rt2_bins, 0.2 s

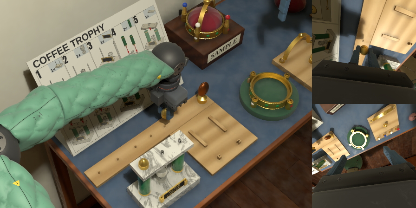R 743 -494 1096, 0 0 -100, 0 -100 0, 110. L 749 -101 868, 0 0 -100, -95 -31 0, 23. Camera 17 292 1935, 56 -28 -78, -44 -90 0

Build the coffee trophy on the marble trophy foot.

0 128 128 128 128 128 128 0 121 129 151 129 128 201 254
